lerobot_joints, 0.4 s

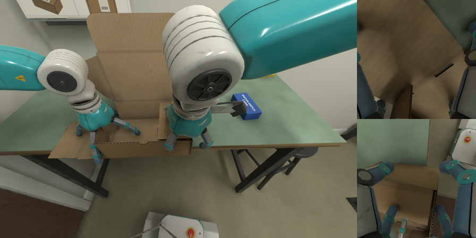R joints 73 14 -95 101 51 -76 -35, 350 18 879, 29 4 -96, -79 57 -21, 90, tips 0 -50 124, 50 0 123, 0 54 123, -56 0 123. L joints 37 51 -69 104 -126 73 71, 359 260 800, 1 0 -100, 99 16 1, 126, tips 0 87 114, 91 0 111, 0 -88 114, -90 0 112. Torso joints 549. Base. Head 8 48. Camera 153 11 1142, 66 9 -74, 14 -99 0
{"right_j1.pos": 73.0, "right_j2.pos": 13.8, "right_j3.pos": -94.5, "right_j4.pos": 100.7, "right_j5.pos": 50.5, "right_j6.pos": -76.1, "right_j7.pos": -35.2, "right_grip.pos": 71, "right_thumb_x.pos": 0.0, "right_thumb_y.pos": -49.8, "right_thumb_z.pos": 123.5, "right_index_x.pos": 50.2, "right_index_y.pos": 0.0, "right_index_z.pos": 123.4, "right_middle_x.pos": 0.0, "right_middle_y.pos": 53.5, "right_middle_z.pos": 123.2, "right_ring_x.pos": -55.8, "right_ring_y.pos": 0.0, "right_ring_z.pos": 123.1, "left_j1.pos": 37.5, "left_j2.pos": 50.9, "left_j3.pos": -69.0, "left_j4.pos": 104.3, "left_j5.pos": -126.1, "left_j6.pos": 72.9, "left_j7.pos": 70.9, "left_grip.pos": 100, "left_thumb_x.pos": 0.0, "left_thumb_y.pos": 86.6, "left_thumb_z.pos": 114.2, "left_index_x.pos": 90.9, "left_index_y.pos": 0.0, "left_index_z.pos": 111.2, "left_middle_x.pos": 0.0, "left_middle_y.pos": -87.8, "left_middle_z.pos": 113.7, "left_ring_x.pos": -89.8, "left_ring_y.pos": 0.0, "left_ring_z.pos": 111.7, "t1.pos": 549.2, "forward.pos": 0.0, "left.pos": 0.0, "turn_left.pos": 0.0, "pan.pos": 8.0, "tilt.pos": 48.0}

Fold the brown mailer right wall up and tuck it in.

{"right_j1.pos": 72.4, "right_j2.pos": 13.1, "right_j3.pos": -93.5, "right_j4.pos": 97.4, "right_j5.pos": 55.2, "right_j6.pos": -75.1, "right_j7.pos": -38.9, "right_grip.pos": 73, "right_thumb_x.pos": 0.0, "right_thumb_y.pos": -51.3, "right_thumb_z.pos": 123.5, "right_index_x.pos": 43.5, "right_index_y.pos": 0.0, "right_index_z.pos": 122.9, "right_middle_x.pos": 0.0, "right_middle_y.pos": 50.9, "right_middle_z.pos": 123.1, "right_ring_x.pos": -50.9, "right_ring_y.pos": 0.0, "right_ring_z.pos": 123.0, "left_j1.pos": 37.2, "left_j2.pos": 50.2, "left_j3.pos": -69.7, "left_j4.pos": 102.9, "left_j5.pos": -125.9, "left_j6.pos": 72.3, "left_j7.pos": 69.2, "left_grip.pos": 100, "left_thumb_x.pos": 0.0, "left_thumb_y.pos": 87.8, "left_thumb_z.pos": 113.5, "left_index_x.pos": 87.9, "left_index_y.pos": 0.0, "left_index_z.pos": 113.7, "left_middle_x.pos": 0.0, "left_middle_y.pos": -87.3, "left_middle_z.pos": 113.6, "left_ring_x.pos": -87.4, "left_ring_y.pos": 0.0, "left_ring_z.pos": 113.9, "t1.pos": 548.7, "forward.pos": 0.1, "left.pos": 0.0, "turn_left.pos": 0.0, "pan.pos": 8.1, "tilt.pos": 47.9}
